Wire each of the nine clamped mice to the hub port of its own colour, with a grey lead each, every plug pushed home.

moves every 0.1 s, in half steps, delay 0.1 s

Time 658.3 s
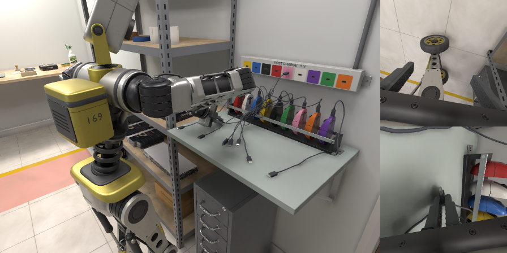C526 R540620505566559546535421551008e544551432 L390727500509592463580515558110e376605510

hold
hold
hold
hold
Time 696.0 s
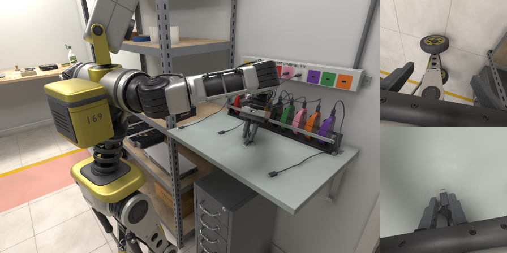C526 R560620455472592473429500571023e554543407 L390727500509592462580515558110e376605510

hold
R500504500
hold
R500500500500500500477
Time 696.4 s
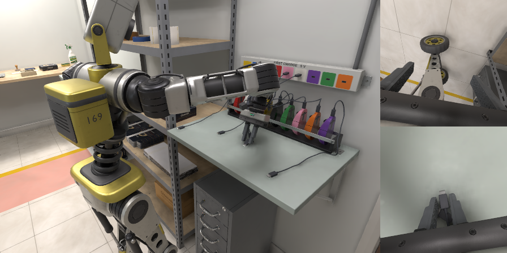C526 R560622455472592473430500571023e554544407 L390727500509592463580515558110e376605510

hold
hold
hold
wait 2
R500472500
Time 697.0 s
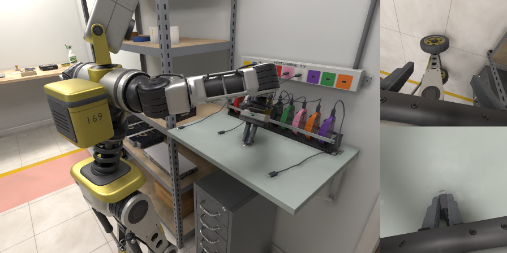C526 R560622455472592473430500571015e554544407 L390727500509592463580515558110e376605510

R499442502503496499500
R496414505511478498500e498454476
R493400508522456497500e496446464
R492402510527440495500
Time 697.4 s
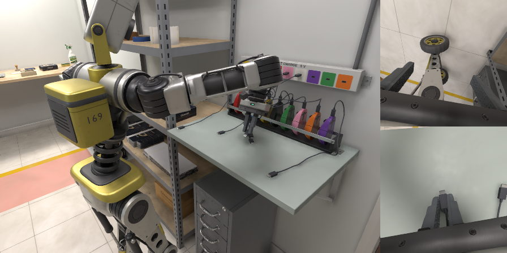C526 R559602456480596479415494553015e553535401 L390727500509592462580515558110e376605510

R491414512528430493500
R493422514527426491500
R493424514526426488500
R491424514523426485500e491472471
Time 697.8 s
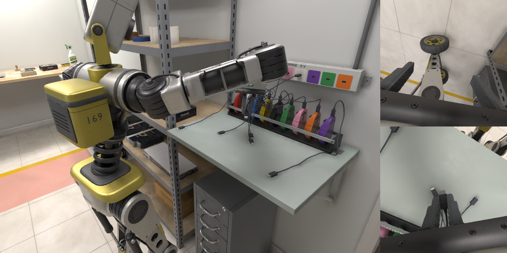C526 R557587459494599490400495506015e552529393 L390727500509592462580515558110e376605510

R492424516519426483500e489468477
R497426525516426480500
R505432534513424477500
R511440545510424474500
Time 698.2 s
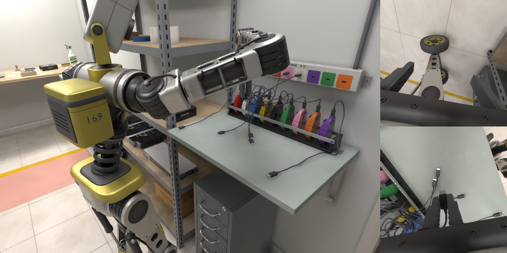C526 R557569465513599506418514445015e550523390 L390727500509592463580515558110e376605510

R518450556506426470500
R525464565503426469500e493484531
R532476569500428466500e494486534
R536482571498430463500e496492535
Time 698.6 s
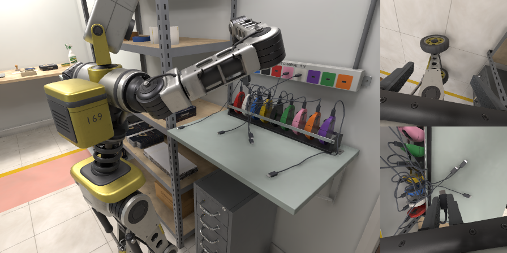C526 R563561480530593520464530412015e549520396 L390727500509592463580515558110e376605510

R536488571495430462500e497498533
R537490569492432459500e496500535
R536490571489434455500e495500532
R539492569487436453500e496502535
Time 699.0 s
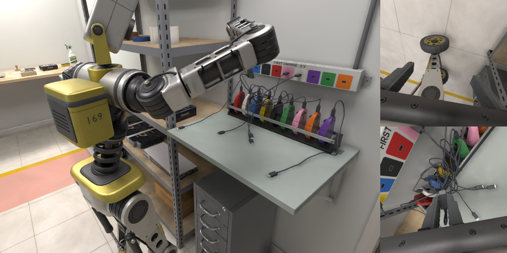C526 R571559495545583533522525406015e548519404 L390727500509592463580515558110e376605510

R542494571485438452500e495504537
R553498577483446453500e491508548
R562500580485456460500e490514558
R558504564490474475500e490518552
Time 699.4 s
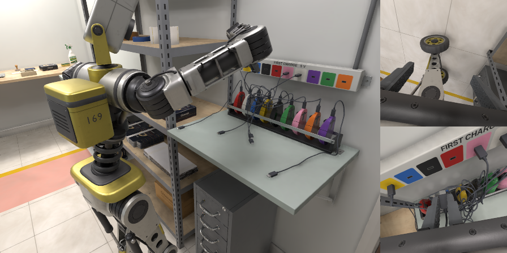C526 R581558510555573542557504418015e546521415 L390727500509592463580515558110e376605510

R547508540497490490500e492516540
R527506518
R509504505501500498500
hold
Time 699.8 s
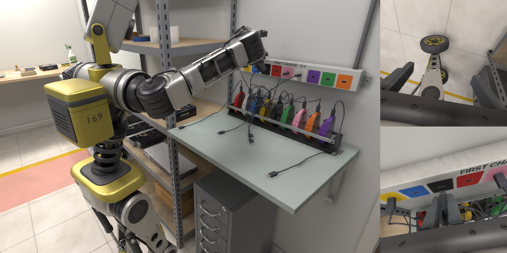C526 R587559516556571543561500421015e545523421 L390727500509592463580515558110e376605510

R501500498500500500500
hold
hold
R503500503
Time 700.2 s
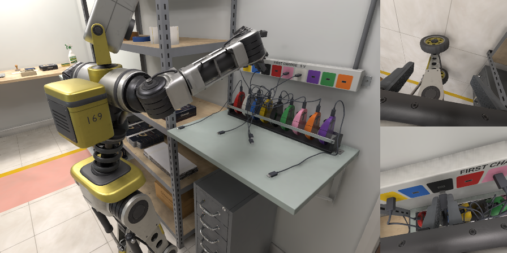C526 R587559515556571543561500421015e545523420 L390727500509592463580515558110e376605510

R508500507
R509500510
R508500507
R507500505
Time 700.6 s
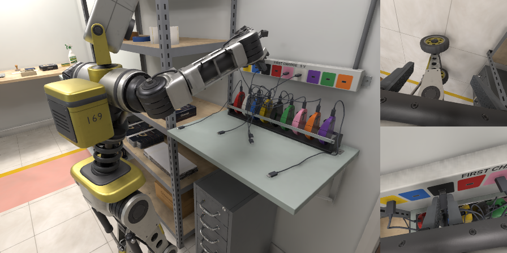C526 R589559517556571543561500421015e544524422 L390727500509592462580515558110e376605510

R507500505
hold
R503500503
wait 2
R510500508503500499500
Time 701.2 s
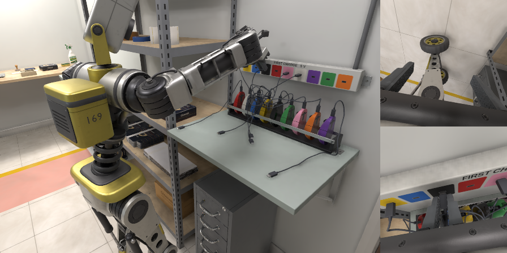C526 R589559517556571543561500421015e544524423 L390727500509592463580515558110e376605510

R517500512
R519500513503500497500
R519500513504500495500
R519500513
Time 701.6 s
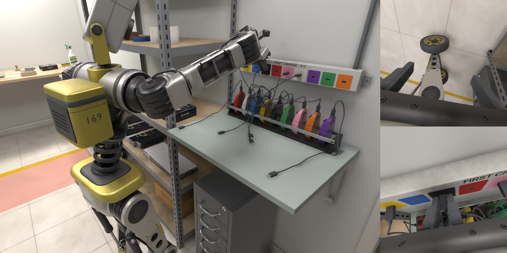C526 R590559518556571543561500421015e543525425 L390727500509592463580515558110e376605510

R521500514504500495500
hold
R521500514
hold
R520500516506500494500
hold
